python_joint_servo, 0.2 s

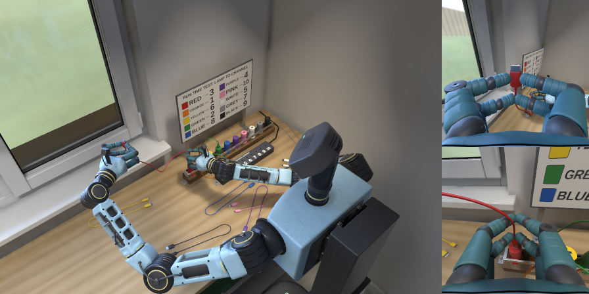R joints 39 2 -51 80 -26 -51 150, 669 35 149, 95 14 -27, 14 -99 -2, 0, tips 18 -5 132, 19 7 132, -19 6 132, -19 -10 132. L joints 50 50 -6 77 118 -67 40, 609 315 433, 58 -81 0, -81 -58 0, 10, tips 19 13 108, 19 -13 108, -19 -6 109, -19 6 108. Torso joints 677. Base. Camera -286 624 1294, 56 -44 -70, -64 -77 -2
right.servo_j([0.681, 0.038, -0.895, 1.397, -0.448, -0.897, 2.610])
right.gripper.move(0.000)
right.move_thumb(0.018, -0.005, 0.132)
right.move_index(0.019, 0.007, 0.132)
right.move_middle(-0.019, 0.006, 0.132)
right.move_ring(-0.019, -0.010, 0.132)
left.servo_j([0.868, 0.866, -0.113, 1.351, 2.053, -1.175, 0.698])
left.gripper.move(0.010)
left.move_thumb(0.019, 0.013, 0.108)
left.move_index(0.019, -0.013, 0.108)
left.move_middle(-0.019, -0.006, 0.109)
left.move_ring(-0.019, 0.006, 0.108)
torso.move(0.677)
base.move(0.000, 0.000, 0.000)

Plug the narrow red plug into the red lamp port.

right.servo_j([0.680, 0.034, -0.896, 1.377, -0.457, -0.882, 2.621])
right.move_thumb(0.019, 0.004, 0.128)
right.move_index(0.019, -0.005, 0.127)
right.move_middle(-0.019, -0.003, 0.127)
right.move_ring(-0.019, -0.001, 0.127)
left.servo_j([0.869, 0.865, -0.114, 1.349, 2.052, -1.175, 0.697])
left.gripper.move(0.000)
left.move_thumb(0.019, 0.012, 0.108)
left.move_index(0.019, -0.011, 0.107)
left.move_middle(-0.019, -0.003, 0.106)
left.move_ring(-0.019, 0.003, 0.106)
